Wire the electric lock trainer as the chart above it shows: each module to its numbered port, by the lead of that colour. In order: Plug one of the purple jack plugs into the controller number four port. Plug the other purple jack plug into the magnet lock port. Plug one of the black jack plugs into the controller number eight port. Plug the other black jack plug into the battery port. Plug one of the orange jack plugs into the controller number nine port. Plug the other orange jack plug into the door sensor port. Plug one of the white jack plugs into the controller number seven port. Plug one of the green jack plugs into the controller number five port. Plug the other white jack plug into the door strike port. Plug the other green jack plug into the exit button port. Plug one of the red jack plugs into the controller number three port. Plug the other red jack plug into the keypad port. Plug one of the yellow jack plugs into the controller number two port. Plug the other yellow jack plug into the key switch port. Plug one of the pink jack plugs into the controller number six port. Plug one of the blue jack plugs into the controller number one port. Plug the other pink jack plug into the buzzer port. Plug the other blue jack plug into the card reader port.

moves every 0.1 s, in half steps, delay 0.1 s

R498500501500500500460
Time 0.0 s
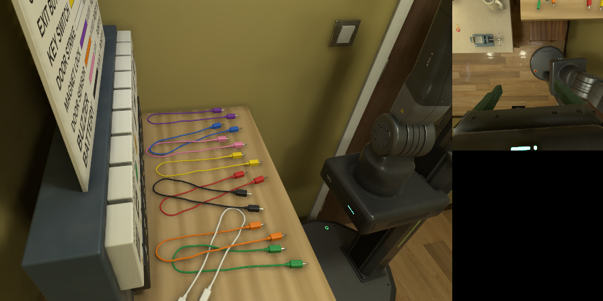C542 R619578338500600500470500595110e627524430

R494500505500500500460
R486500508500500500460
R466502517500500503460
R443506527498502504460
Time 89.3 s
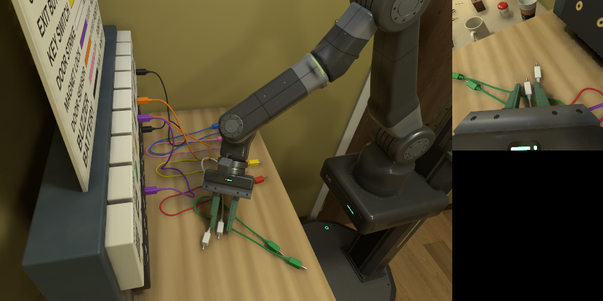C542 R507658356488577437402500519028e574540402

hold
R501500502
hold
R501500502
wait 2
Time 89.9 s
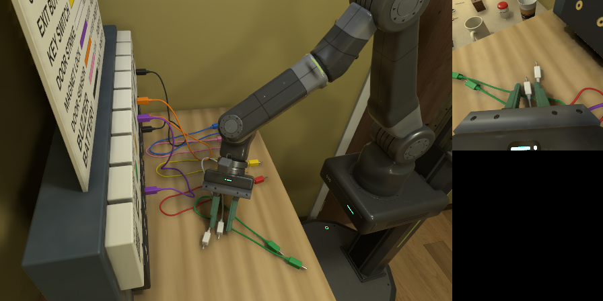C542 R507658356488577437402500519028e573540402

hold
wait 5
R503498500499500498472
hold
R501500502
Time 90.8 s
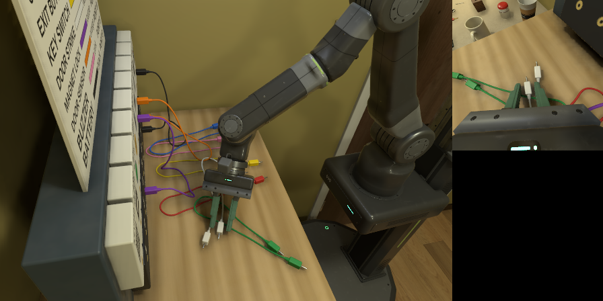C542 R507658356488577437402500519028e573540402

hold
hold
hold
hold
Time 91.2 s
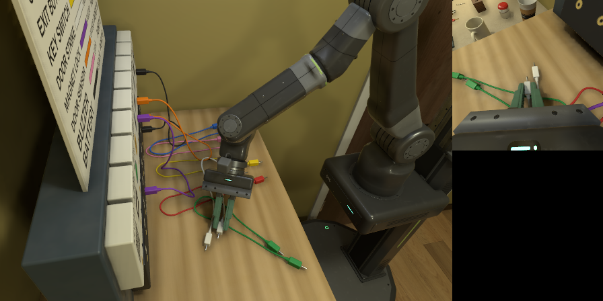C542 R507658356488577437402501519013e573540402

hold
R503492500
R506482501
R514464502
R526448506
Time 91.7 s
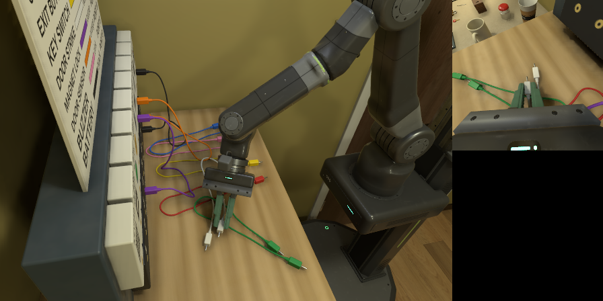C542 R508654356488577437402501519013e576538403

R554430513
R576422524498502501500
R586426541498510501500
R580440560497520500500
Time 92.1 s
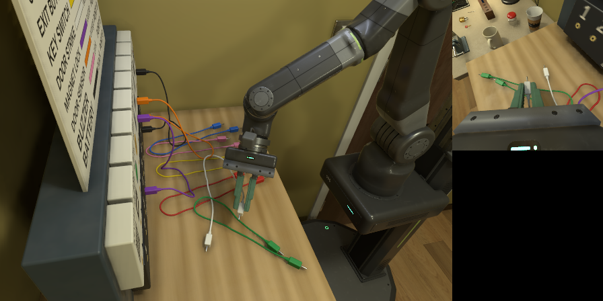C542 R522639361485576437403500522013e597529410

R554462585494536502500
R522482605492552503500
R495494612492560503500
R474498610492562506500
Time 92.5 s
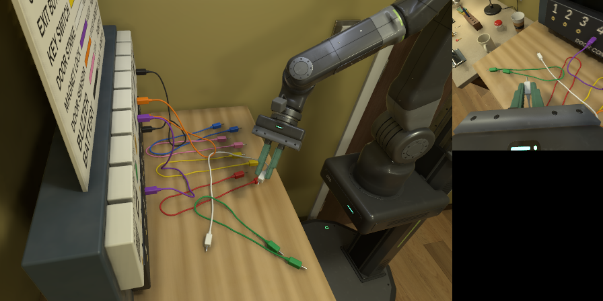C542 R528634382463572442416500554013e616524418

R456500606493562507500
R443498603495562506500
R429498596495560506500
R416500588496556508500
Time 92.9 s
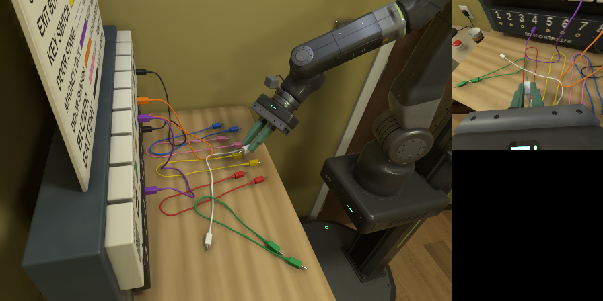C542 R519633401440568458443501582013e618524419

R402502576499550508500
R390504560500542507500
R379508528499528506500
R373512498500514503500
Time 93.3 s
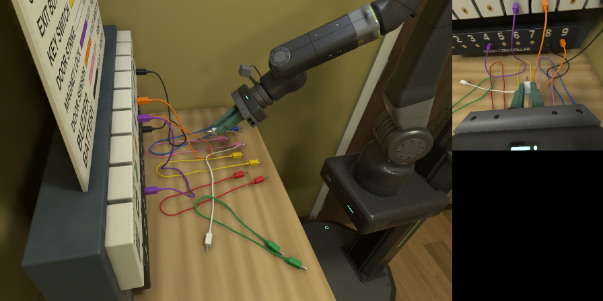C542 R495634416425563480475501597013e601527419

R373516478
R381516472
R405520475
R433524482
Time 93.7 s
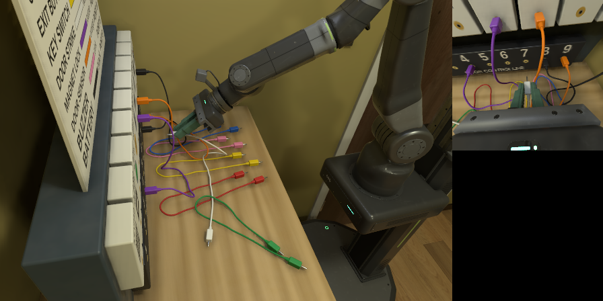C542 R470638412425564482477501597013e581534416

R462518488
R481510494
R495504496
R499502498
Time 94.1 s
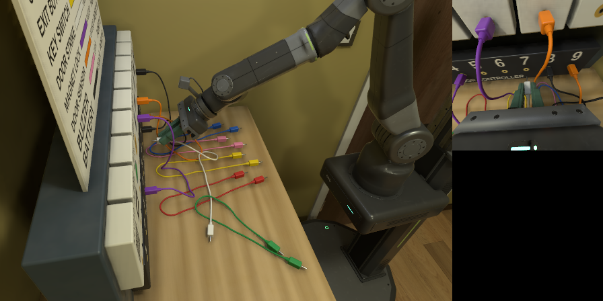C542 R465641411425563482477500597013e575537415

hold
hold
R499498498500500497500
R495498496503500493500
R491500494503500488500
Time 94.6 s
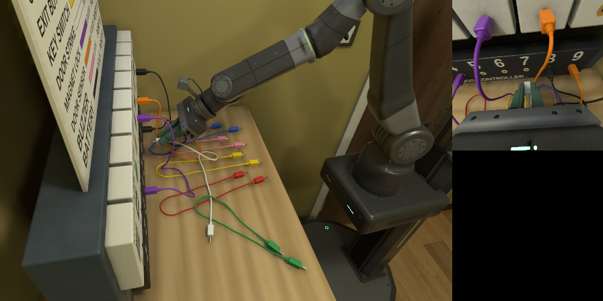C542 R464641410426564482477500597013e574538414

R489500495504500485500
R492498499503500488500
R494498499501502492500
hold
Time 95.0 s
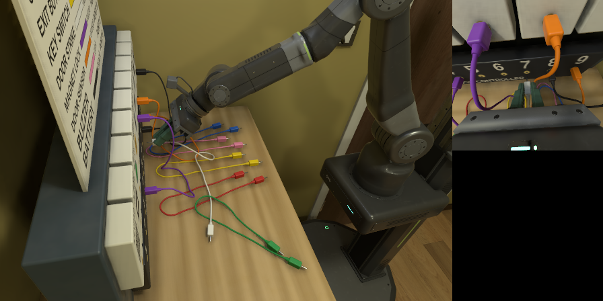C542 R462641410432572484477500597013e573539412

hold
hold
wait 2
R497498500
R493498497
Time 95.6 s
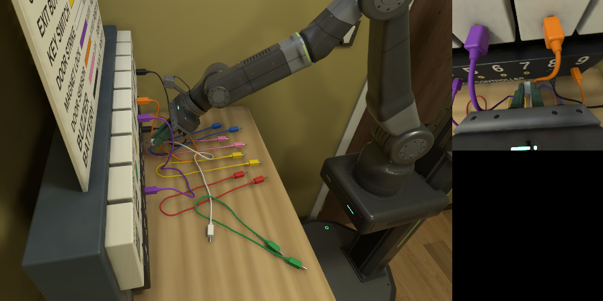C542 R461641409433572484478500597013e572539412

R490500497500498500500
R489498495
R490498497500500500500
R492500496
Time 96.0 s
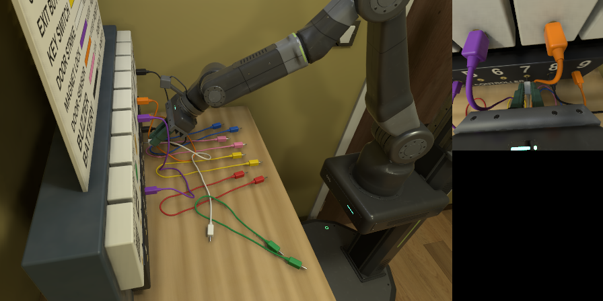C542 R459641409433572484477500597013e571540412

R490500497
R489498495
R486498495
R486500495
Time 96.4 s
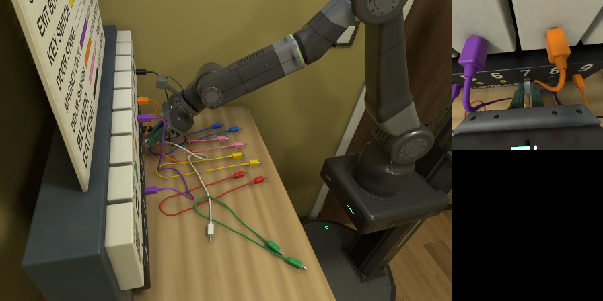C542 R457641409433573484477500597013e569541412

R484500494
R481500494
hold
hold
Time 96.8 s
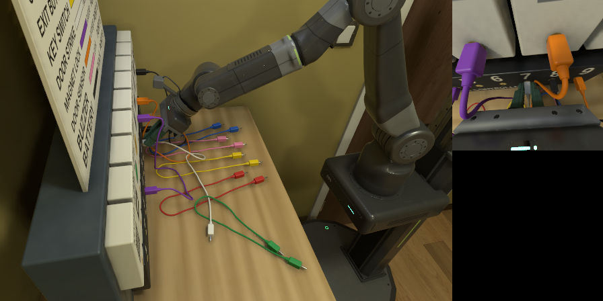C542 R456641408434573484477500597013e568542412

R492500496
R496500498
hold
hold
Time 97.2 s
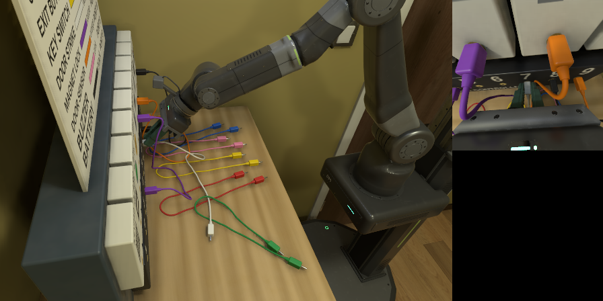C542 R456641408433573484477500597013e568542412

R500500500500500500500
hold
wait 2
R503498500
hold
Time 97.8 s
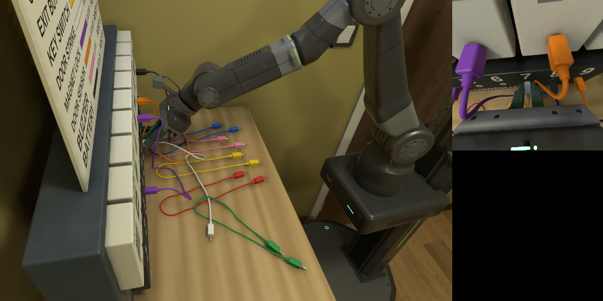C542 R456641408433573484477500597013e569542412

hold
hold
R503498500500500500515
hold
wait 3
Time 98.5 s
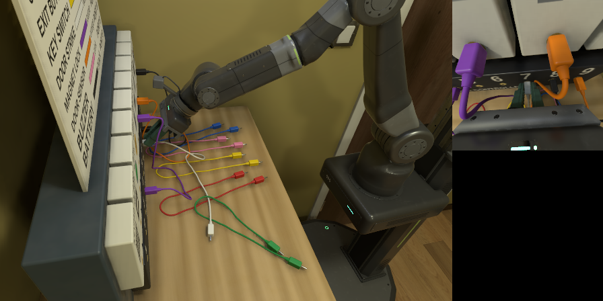C542 R456641408433573484477500597027e569541412

hold
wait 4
R500498497
R500498497500500503500
hold
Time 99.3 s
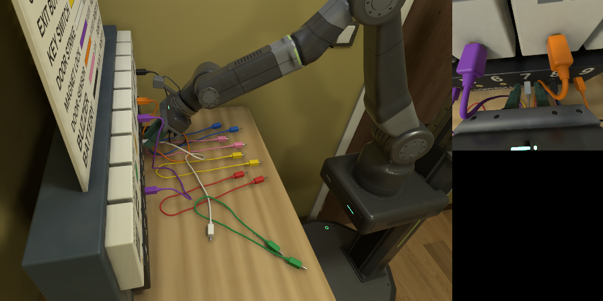C542 R456641408433573484477500597028e569541412

hold
hold
R503496500
R507494500
R525488504
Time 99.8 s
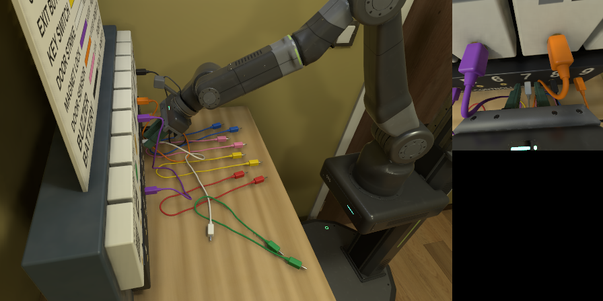C542 R456641408432572484477500597028e569541412

R547482510
R580480519
R606482524
R621484528
